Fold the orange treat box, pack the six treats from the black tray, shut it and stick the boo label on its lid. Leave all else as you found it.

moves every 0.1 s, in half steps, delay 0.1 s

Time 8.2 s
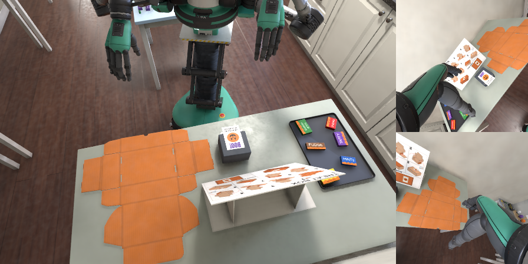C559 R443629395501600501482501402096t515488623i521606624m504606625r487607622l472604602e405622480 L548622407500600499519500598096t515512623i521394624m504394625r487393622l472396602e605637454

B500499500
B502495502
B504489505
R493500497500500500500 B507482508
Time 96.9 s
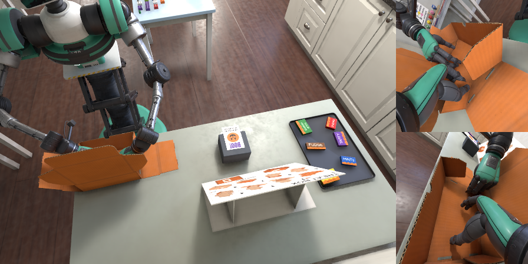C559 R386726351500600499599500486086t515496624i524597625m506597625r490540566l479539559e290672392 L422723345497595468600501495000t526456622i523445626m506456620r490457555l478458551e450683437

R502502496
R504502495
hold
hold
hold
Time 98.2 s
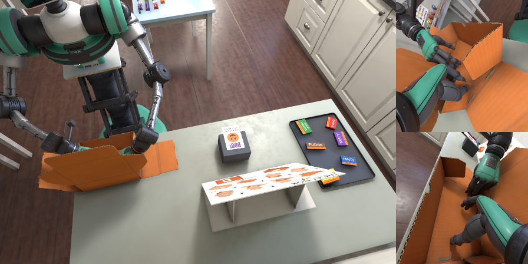C559 R387726351500600499599500486086t515496624i524597625m506597625r490540566l479539559e296686400 L422723345497595468600501495000t526456622i523445626m506456620r490457555l478458551e450683437

hold
hold
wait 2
R502496499
R502472499
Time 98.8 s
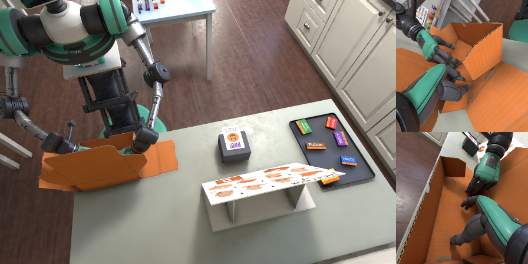C559 R386726351500600499599500486086t515496624i524597625m506597625r490540566l479539559e297686401 L422723345497595468600501495000t526456622i523445626m506456620r490457555l478458551e450683437

R500444500
R493420500
R483406500
R470396499502502499500
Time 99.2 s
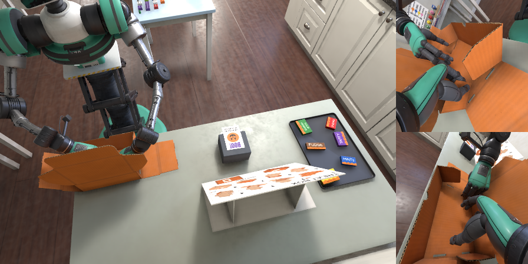C559 R386715351500600499599500486086t515496624i524597625m506597625r490540566l479539559e295684398 L422723345497595468600501495000t526456622i523445626m506456620r490457555l478458551e450683437

R457396501502506496500
R434418503497514490500
R409442506496526483500
R387464507494534477500
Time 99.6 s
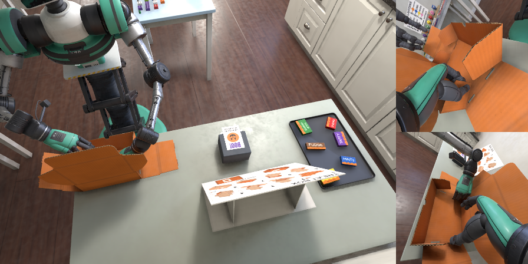C559 R374692352505600496597494478086t515496624i524597625m506597625r490540566l479539559e281679400 L422723345497595469600501495000t526456622i523445626m506456620r490457555l478458551e450683437

R377476510491538474500
R385484511493538476500
R401488509497536478500t500503500i500496500m500497500e403474601
R421496507502532479500t500505501i500497501m500498500e432480590
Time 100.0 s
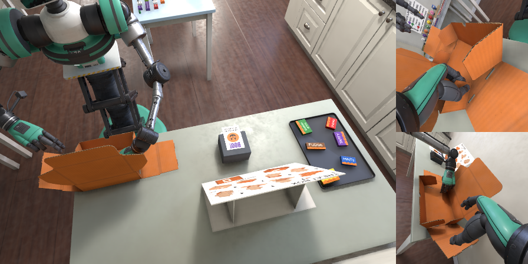C559 R349686354521597486585475453086t515496624i524597625m506597625r490540566l479539559e255675421 L422723345497595468600501495000t526456622i523445626m506456620r490457555l478458551e450683437

R437504505509532479500t500518501i500490501m500491500r500500498l500500498e457494580
R448514503519534472500t500503500i500498500m500497500r500500501l501500500
R452524502526538467500t500512500i500493500m500493500r500500499l500500499
R455534503534544461500t500494499i500503499m500502500r500500501l500500501
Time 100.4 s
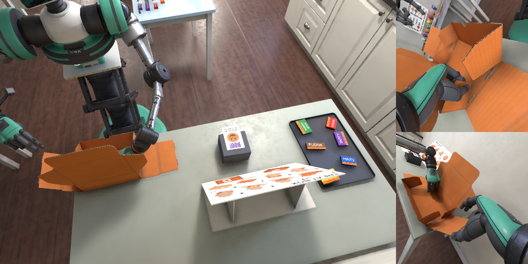C559 R337687355536592488564465432069t515507625i524590626m506590625r490540565l479539559e249678438 L422723345497595469600501495000t526456622i523445626m506456620r490457555l478458551e450683437

R461540503539546458500t500495499
R469544505540544457500
R476546505540542457500
R481550504538538460500
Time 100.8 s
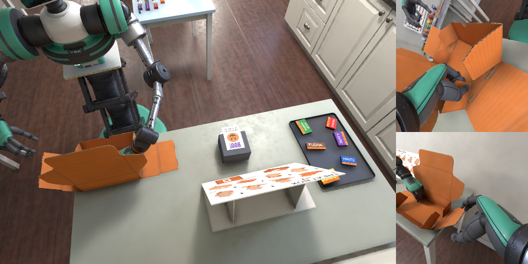C559 R330694357561579496527474407075t515502624i524592625m506592625r490540566l478539559e255689454 L422723345497595468600501495000t526456622i523445626m506456620r490457555l478458551e450683437

R486554505533534467500
R495554503524524475500
R505556504516516484500
R517570503509508491500
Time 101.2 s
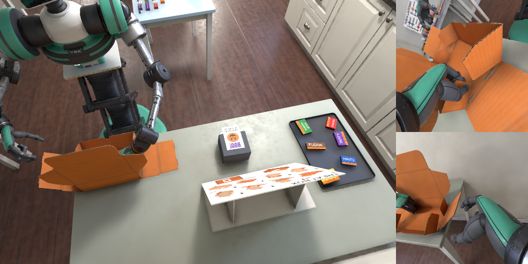C559 R328705359577564496501492400075t515502624i524592625m506592625r490540566l478539559e262694463 L422723345497595468600501495000t526456622i523445626m506456620r490457555l478458551e450683437

R530580503
R545566505
R555542508
R538520505
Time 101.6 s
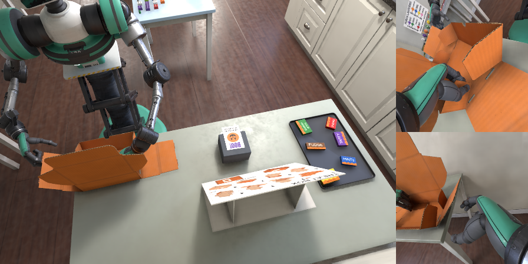C559 R335719361578562496499495400075t515502624i524592625m506592625r490540566l478539559e268698465 L422723345497595469600501495000t526456622i523445626m506456620r490457555l478458551e450683437

hold
hold
R500502497
hold
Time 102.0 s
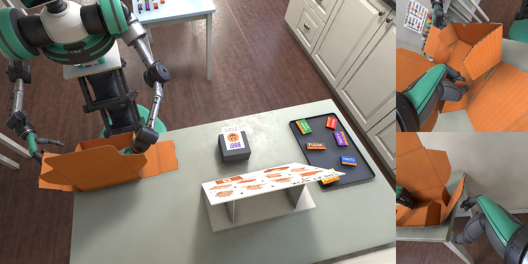C559 R338720361578562496499495400075t515502624i524592625m506592625r490540566l478539559e269699465 L422723345497595468600501495000t526456622i523445626m506456620r490457555l478458551e450683437

hold
R521496505491512501500t500496500i500503500m500503500
R537490510482524503500t500498500i500502500m500502500
R542486514480528507500t500493500i500507500m500507500
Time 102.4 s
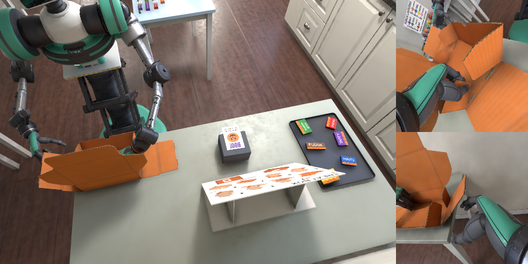C559 R341720362577562488493490401079t515500624i524594625m506594625r490540566l478539559e272700467 L421723345497595469600501495000t526456622i523445626m506456620r490457555l478458551e450683437

R540486511483528507500t500494500i500507500m500507500e599522559
R536486506487526509500e591512548
R531488505490522510500e576504537
R520492503495514506500e519498513
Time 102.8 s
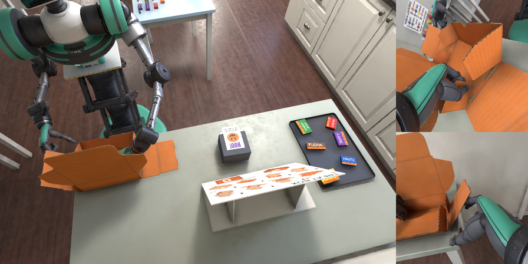C559 R349717364568564464473476407093t515493624i524601625m506601625r490540566l478539559e296705483 L422723345497595469600501495000t526456622i523445625m506456620r490457555l478458551e450683437

Re456496487
Re429492472
R500502497i500499501e427490466
R503500498500498500500e427486464
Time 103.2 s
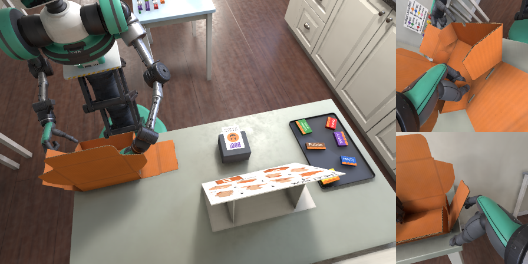C559 R350716364566565462471475408093t515493624i524601625m506601625r490540566l478539559e284703478 L422723345497595469600501495000t526456622i523445625m506456620r490457555l478458551e450683437

Ri500499500e430482461
Re434478459
R502504499t500499500i500501500e439476455
R517500500493510505500t500498500m500501500e500504490
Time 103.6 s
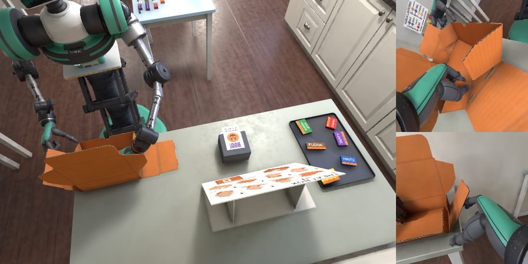C559 R350716364566565462472475408093t515493624i523600625m506601625r490540566l478539559e273700471 L422723345497595469600501495000t526456622i523445625m506456620r490457555l478458551e450683437

R536496502484524512500t500501500i500499500m500499500e591536541
R546492502482528516500t500506500i500496500m500495500e626540555
R542492500484524516500t500505500e600526534
R531492495492516516500t500505500i501496500m500495500e554516500
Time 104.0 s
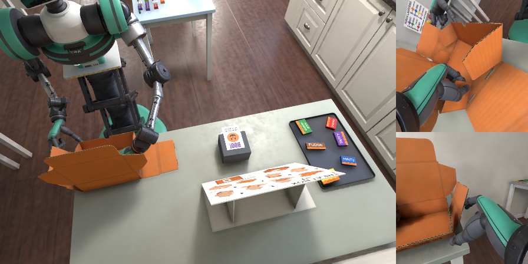C559 R357715365551565444459461418086t515497624i523599625m506597625r490540566l478539559e290705477 L422723345497595468600501495000t526456622i523445625m506456620r490457555l478458551e450683437

R519492492499508513500t500501500m500499500e519512479
R514492492503502510500t500511501i500495501m500495500r500500499l501500499e503510470
R514492492503502510500t501522500i500490501m500489499r500500497l501500497e500510468
R516492491504502512500t502535497i500483501m500483498e501508467
